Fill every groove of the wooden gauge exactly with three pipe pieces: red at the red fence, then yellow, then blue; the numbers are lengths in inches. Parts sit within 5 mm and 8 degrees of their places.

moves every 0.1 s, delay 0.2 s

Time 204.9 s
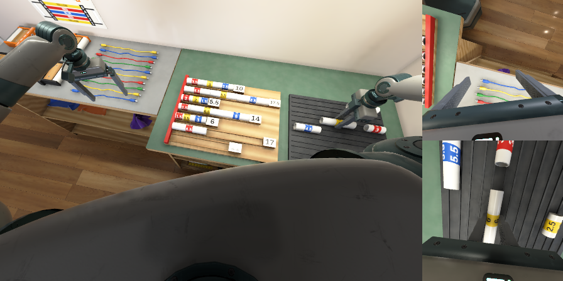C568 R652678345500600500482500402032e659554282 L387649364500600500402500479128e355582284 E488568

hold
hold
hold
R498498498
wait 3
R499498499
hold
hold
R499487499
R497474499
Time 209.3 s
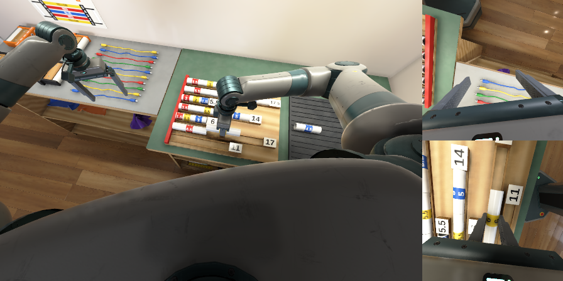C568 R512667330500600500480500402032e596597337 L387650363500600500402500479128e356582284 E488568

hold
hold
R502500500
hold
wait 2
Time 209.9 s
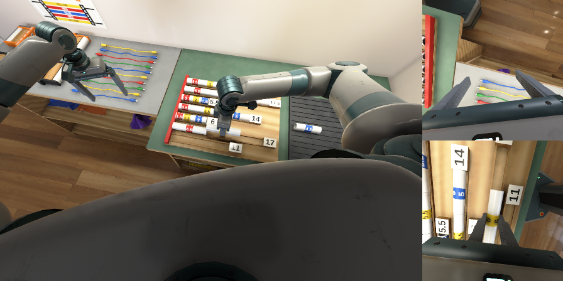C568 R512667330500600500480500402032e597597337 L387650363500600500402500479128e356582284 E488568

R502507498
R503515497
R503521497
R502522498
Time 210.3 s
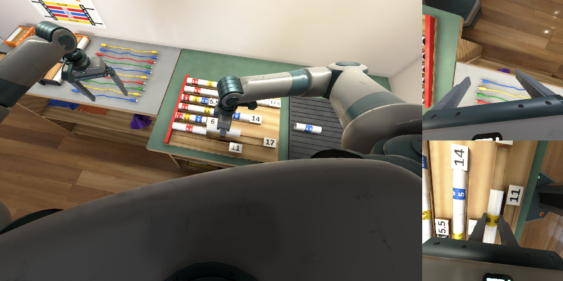C568 R513669330500600500480500402032e597598337 L387650363500600500402500479128e356582284 E488568

R499519499
R498516499
R498510500
R499506499500499500510
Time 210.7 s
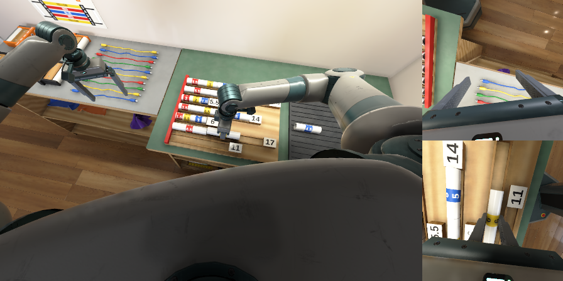C568 R513676330500600500480500402032e597601335 L387650363500600500402500479128e356582284 E488568

R500503499
hold
hold
hold
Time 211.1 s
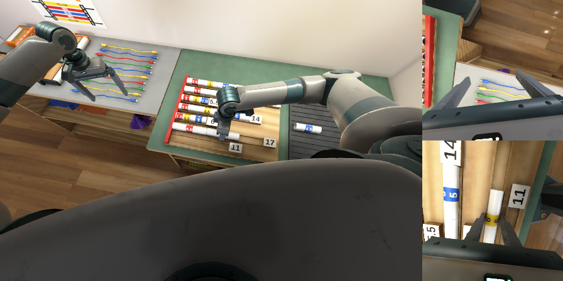C568 R512678330500600500481500402042e597602334 L387650363500600500402500479128e356582284 E488568

hold
R500488499
R502477500
R513463501
R528458501
R545465503
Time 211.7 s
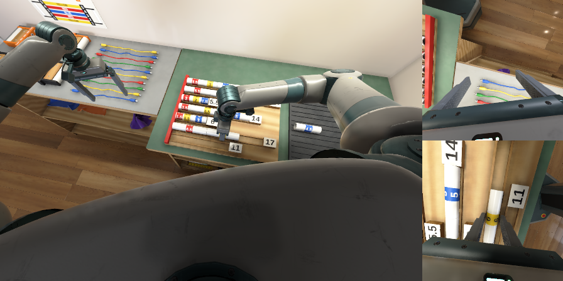C568 R513674330500600500481500402042e598600335 L387650363500600500402500479128e356582284 E488568

R558477503500499500500
R566489504e562468474
R569495504
R570498504
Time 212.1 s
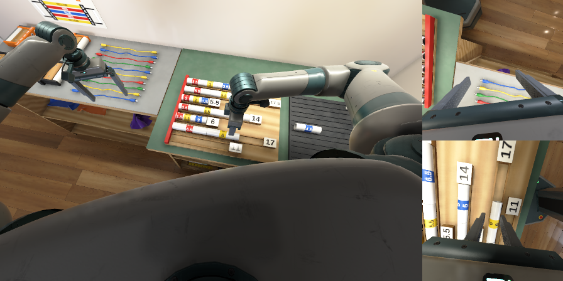C568 R527663331500600500482500402042e615590331 L387650363500600500402500479128e356582284 E488568

R570499504
R570499504
R569499504
R569499504
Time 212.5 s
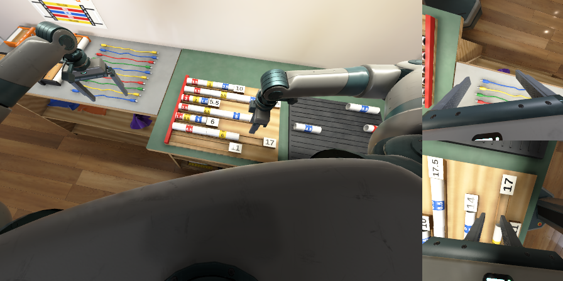C568 R550663333500600500482500402042e635579317 L387650363500600500402500479128e355582284 E488568

R569499504
R569499504
R569499504
R569499505
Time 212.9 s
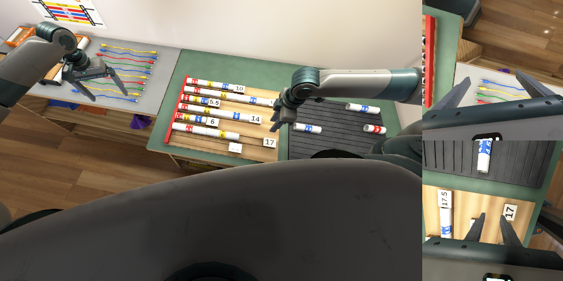C568 R572663335500600500482500402042e649568302 L387650363500600500402500479128e355582284 E488568

R569500504
R568503504
R564506504
R552509503
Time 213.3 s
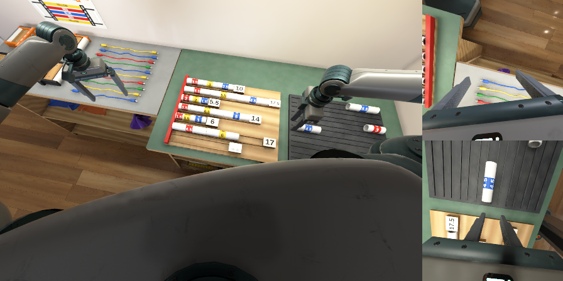C568 R595663336500600500482500402042e656557288 L387650363500600500402500479128e355582284 E488568

R538509502
R522506501
hold
hold
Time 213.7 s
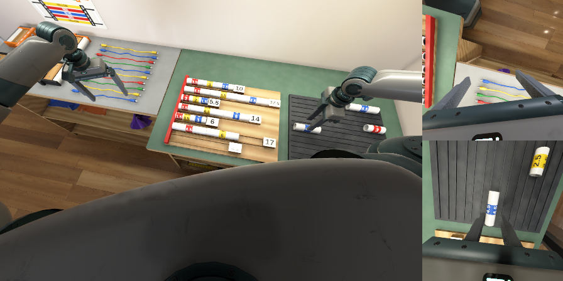C568 R612666338500600500482500402042e658553283 L387650364500600500402500479128e355582284 E488568

hold
hold
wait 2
R498499499
hold
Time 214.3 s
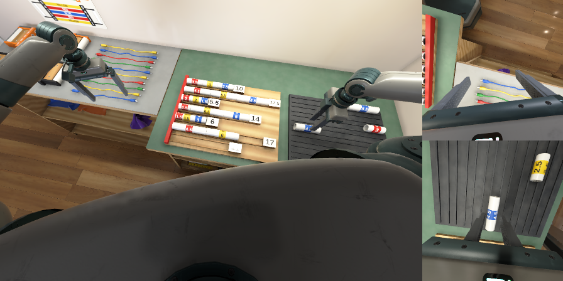C568 R614667338500600500482500402042e659553282 L387650364500600500402500479128e355582284 E488568

hold
hold
hold
R499508499
R499518499
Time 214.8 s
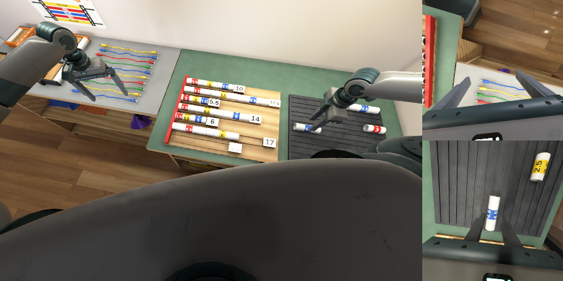C568 R613667338500600500482500402042e658553283 L387650364500600500402500479128e355582284 E488568

R499525499
R500526500
R500521499
R500515499
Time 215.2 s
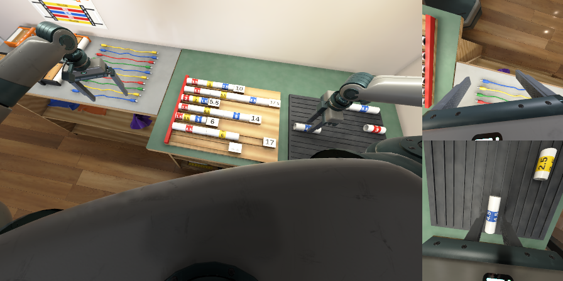C568 R613674338500600500482500402042e657556285 L387650364500600500402500479128e355582284 E488568

hold
hold
hold
R499499499500500500480
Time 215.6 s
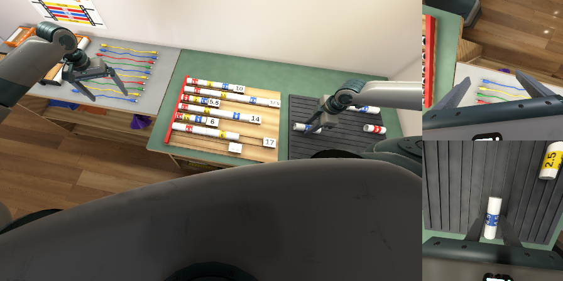C568 R613678338500600500482500402042e657558286 L387650363500600500402500479128e355582284 E488568

hold
hold
hold
hold
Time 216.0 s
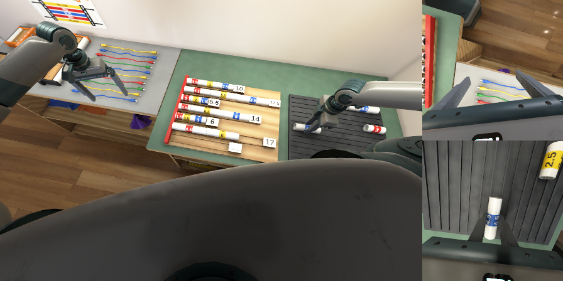C568 R613678338500600500482500402032e657558286 L387650364500600500402500479128e355582284 E488568

R500499499
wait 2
R500488499
R497476499
R485463497
R470458493
R452466489500501500500
R441478486
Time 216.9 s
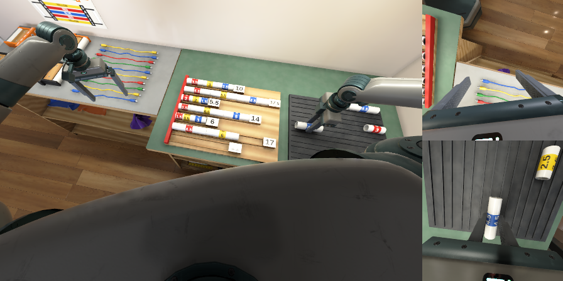C568 R611670338500600500482500402032e658555284 L387650363500600500402500479128e355582284 E488568

R433490485e486523531
R431495485e481527538
R430498485e477530543
R430499484
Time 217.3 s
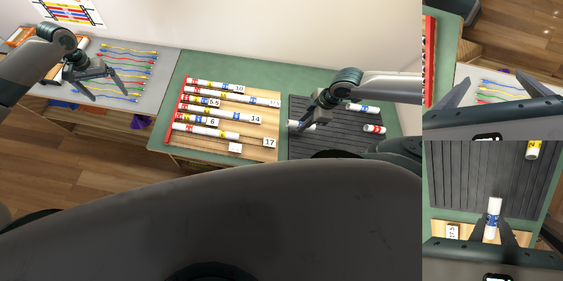C568 R592663334500600500481500402032e655560292 L387650364500600500402500479128e355582284 E488568

R430500484
R431500484
R432503484
R435506485
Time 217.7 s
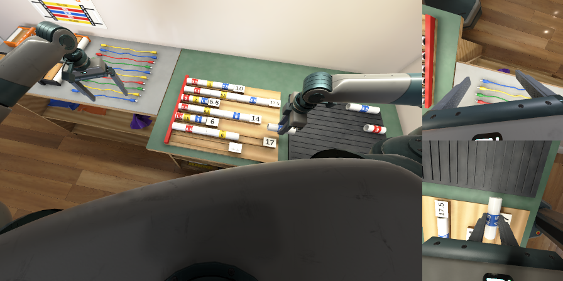C568 R569663329500600500481500402032e645572307 L387650363500600500402500479128e355582284 E488568

R447509487
R461509490
R478506494
R490503497
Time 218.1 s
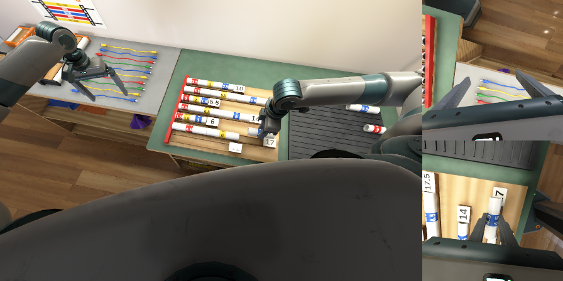C568 R549665324500600500481500402032e631585318 L387650363500600500402500479128e356582284 E488568

hold
hold
R500499499
hold
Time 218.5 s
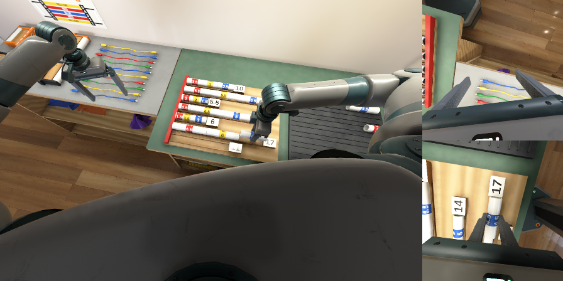C568 R545667323500600500481500402032e629587320 L387650363500600500402500479128e355582284 E488568

R500502499
R500507499
R500511499
R498513500
R497513500
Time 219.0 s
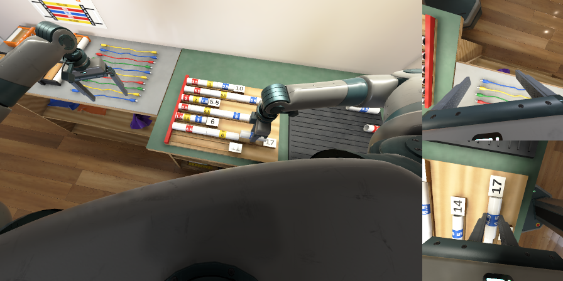C568 R545669323500600500481500402032e629588320 L387650363500600500402500479128e355582284 E488568

R498514500
R499514499
R499514499
R499512499
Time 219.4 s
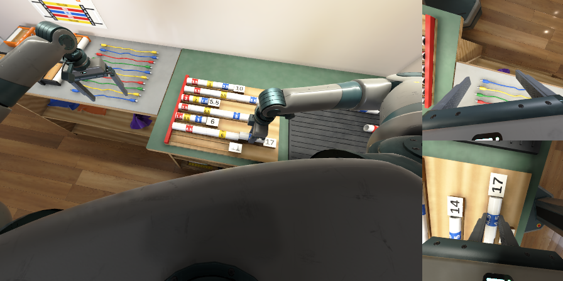C568 R545674324500600500481500402032e628590319 L387650363500600500402500479128e355582284 E488568

R500509499
R500506499500500500510
hold
hold
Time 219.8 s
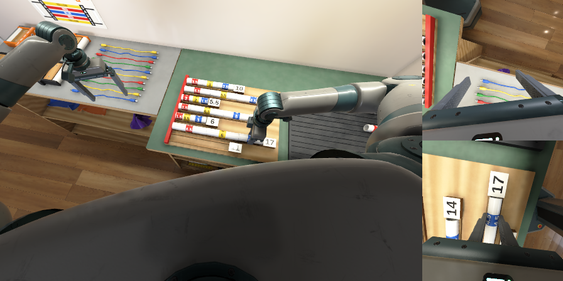C568 R544677324500600500481500402032e627592319 L387650363500600500402500479128e355582284 E488568

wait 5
R501499500
hold
hold
hold
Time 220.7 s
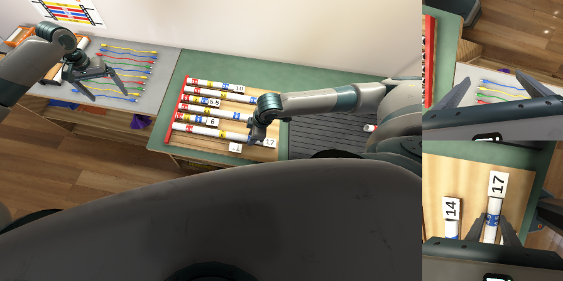C568 R545678324500600500481500402042e627592318 L387650363500600500402500479128e355582284 E488568

R500488499e500492505
R502476499
R514464500
R530460501
R548467503
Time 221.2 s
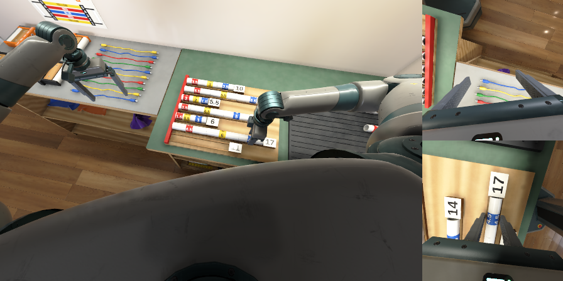C568 R545673324500600500481500402042e629588319 L387650363500600500402500479128e355582284 E488568

R560478504500499500500
R567490504
R569496504
R570498504
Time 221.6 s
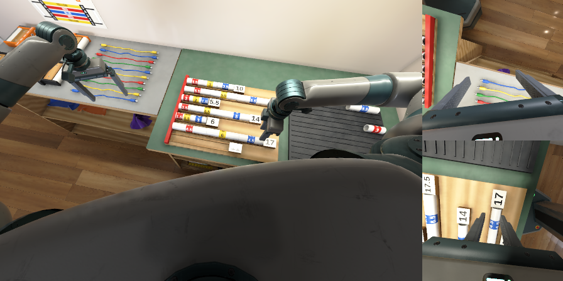C568 R560663325500600500481500402042e643574308 L387650363500600500402500479128e355582284 E488568

R570499505
R569498505
R570499505
R570499505
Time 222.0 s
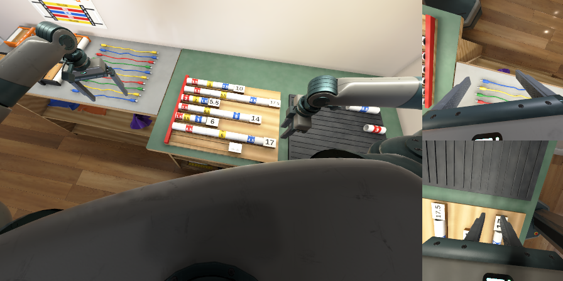C568 R583663327500600500482500402042e655561291 L387650363500600500402500479128e355582284 E488568

R570499505
R569498505
R569498505
R570498505
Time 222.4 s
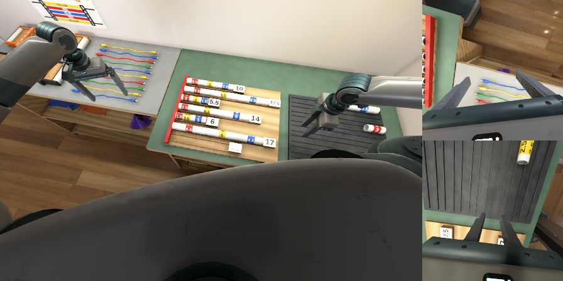C568 R606663329500600500482499402042e660550279 L387650364500600500402500479128e355582284 E488568

R570498505e505483478
R570498505e503487482
R569499505e502491487
R569499505e502494489
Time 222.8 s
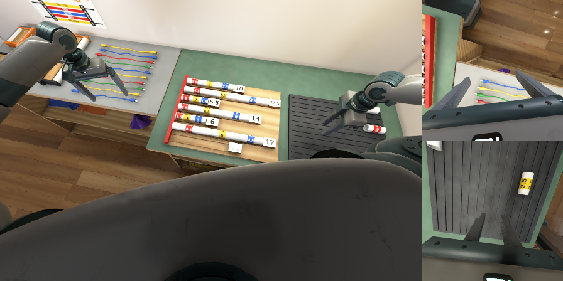C568 R629663331500600500482499402042e661543271 L387650364500600500402500479128e355582284 E488568

R569499505
R569498505
R569498504
R569498505
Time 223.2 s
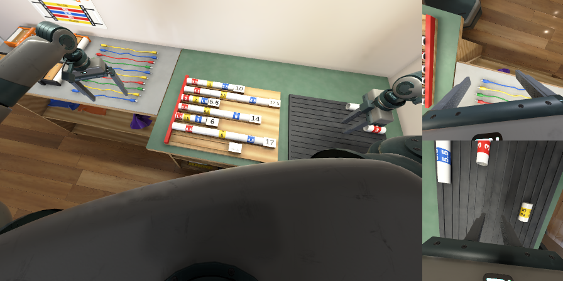C568 R652663333499600500482499402042e662541268 L387650364500600500402500479128e355582284 E488568

R569500505
R567503505
R564506504
R552508503
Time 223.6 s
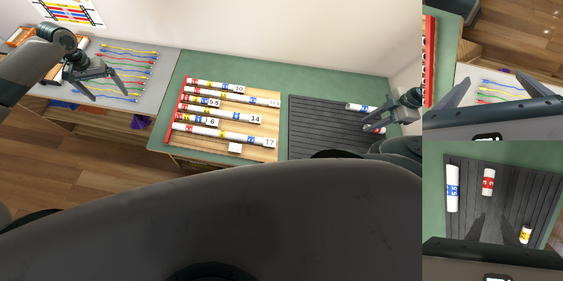C568 R675663335499600500482499402042e661544271 L387650364500600500402500479128e355582284 E488568

R539509502
R522506500
hold
hold
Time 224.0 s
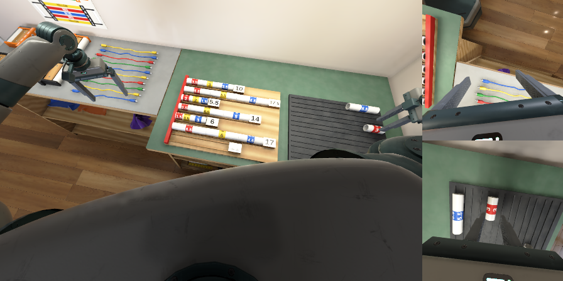C568 R692666337499600500482500402042e660549276 L386650364500600500402500479128e355582284 E488568

hold
hold
hold
hold
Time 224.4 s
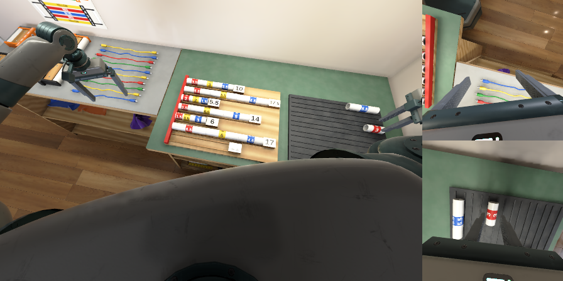C568 R694667336500600500482500402042e660549276 L386650364500600500402500479128e355582284 E488568

hold
hold
R498498499
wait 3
R500509500
R500518501
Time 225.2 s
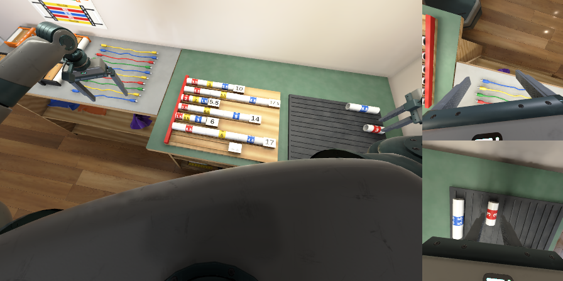C568 R694667337500600500482500402042e660549276 L386650364500600500402500479128e355582284 E488568

R499526501
R499526501
R499521499
R499514499
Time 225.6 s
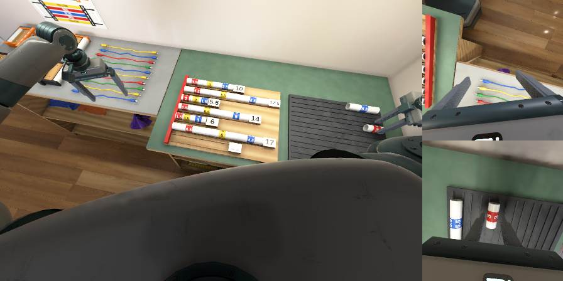C568 R694674337500600500482500402042e659553280 L386650364500600500402500479128e355582284 E488568

R500507498
hold
hold
R499499499500501499480
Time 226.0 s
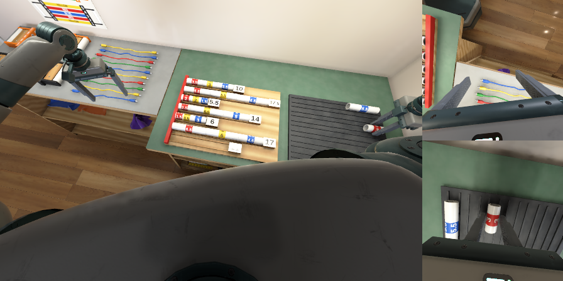C568 R694678337500600500482500402042e658556282 L386650364500600500402500479128e355582284 E488568

hold
hold
hold
hold
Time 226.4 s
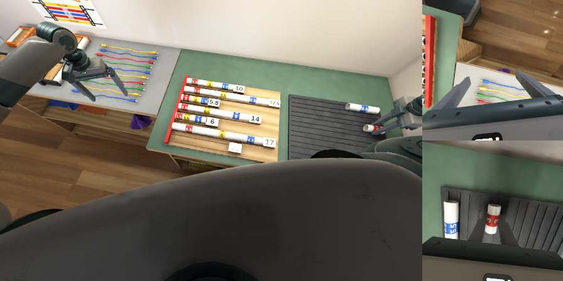C568 R694678337501600500481500402032e658555282 L386650364500600500402500479128e355582284 E488568

hold
R500487499
R497474499
R485461499
R469457497
R451465496501500501500
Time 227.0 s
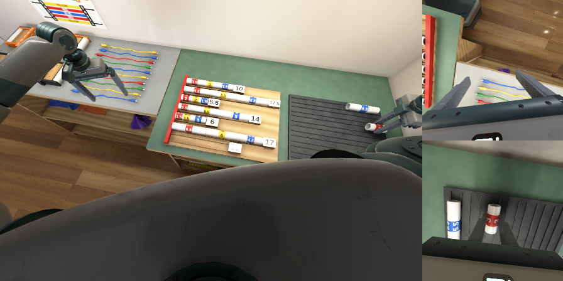C568 R692672337501600500481500402032e659551278 L386650363500600500402500479128e355582284 E488568

R439477495
R432490495e503489485
R429496496e501495492
R428499496e501500496
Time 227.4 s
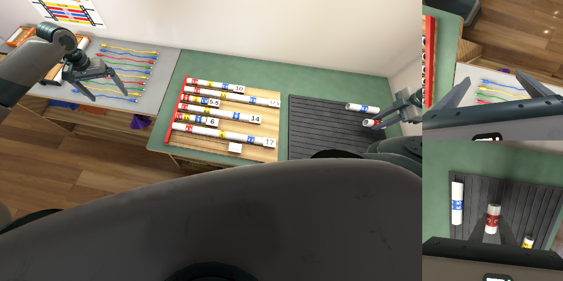C568 R675663336501600501481501402032e661543270 L386650364500600500402500479128e355582285 E488568

R428498495
R428498495
R428499495
R429499496
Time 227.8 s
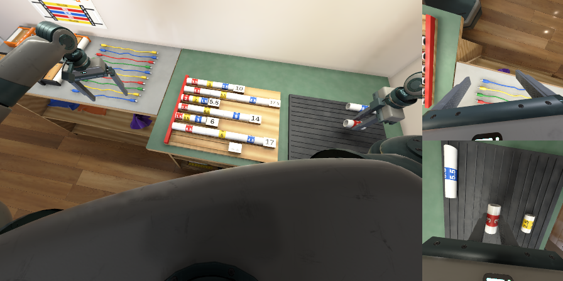C568 R652663335501600501481501402032e662542269 L387650364500600500402500479128e355582284 E488568

R429499495
R429499496
R429499495
R428499495
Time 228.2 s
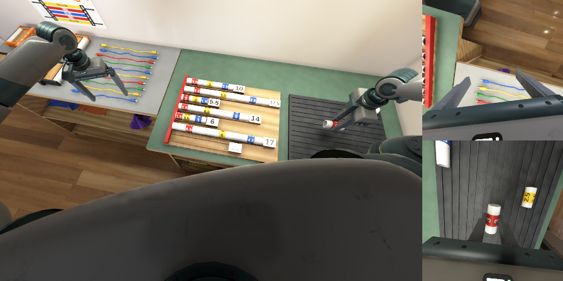C568 R628663334501600501481501402032e661545273 L387650364500600500402500479128e355582284 E488568

R429499496
R429499496
R429499496
R429499495
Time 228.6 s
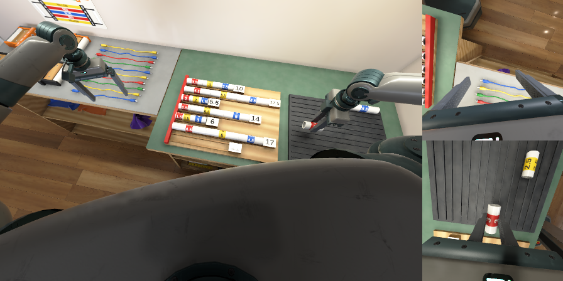C568 R605663333500600500481501402032e659553282 L387650364500600500402500479128e355582284 E488568

R429499495e476534547
R429499495
R429499496
R429499495
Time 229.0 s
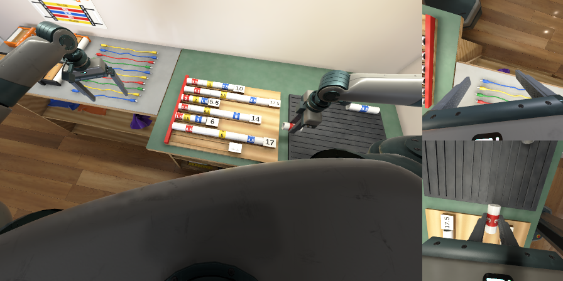C568 R582663332500600501481501402032e652564296 L387650364500600500402500479128e355582284 E488568

R429499496
R429499495
R429499495
R429499495e441535549
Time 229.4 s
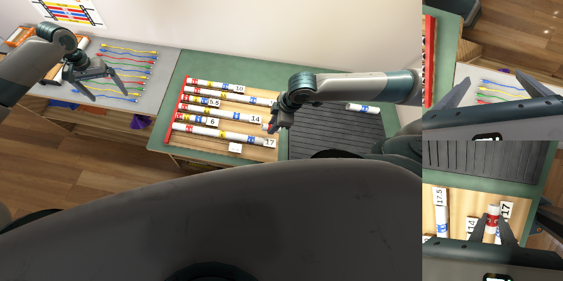C568 R558663330500600500481500402032e639577313 L387650363500600500402500479128e355582284 E488568

R429499495e437532547
R429499496
R430499496
R430499495
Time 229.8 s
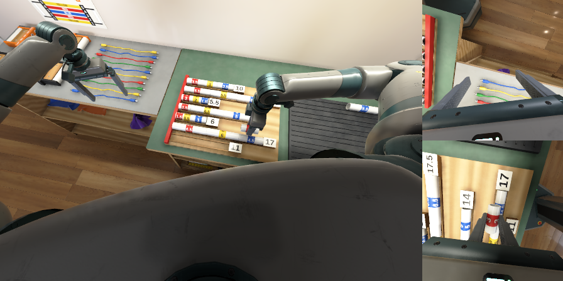C568 R535663329500600500481500402032e619588328 L387650363500600500402500479128e355582284 E488568

R430499495
R430499495
R430499495
R430499495
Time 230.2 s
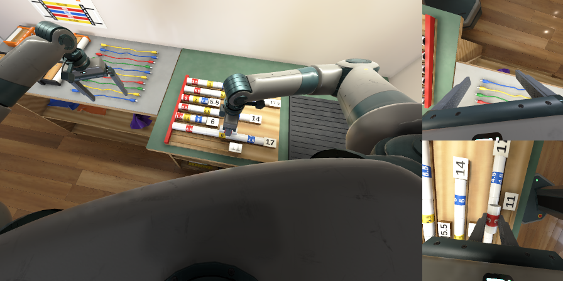C568 R512663328501600500481500402032e595596339 L387650363500600500402500479128e356582284 E488568

R430499496
R430499496e427506510
R430500496
R431503495
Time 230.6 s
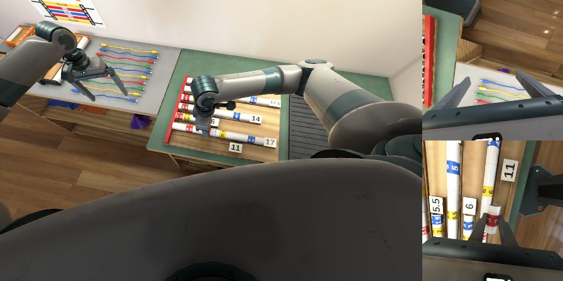C568 R488663327501600500481500402032e571601343 L387650363500600500402500479128e356582284 E488568

R435506495
R447508496
R461509497
R478507498
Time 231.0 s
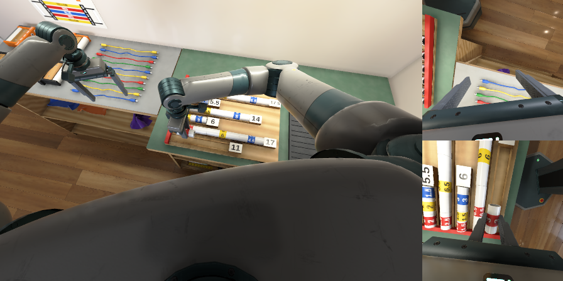C568 R467665326501600500481500402032e549602343 L387650363500600500402500479128e356582284 E488568

hold
hold
hold
hold
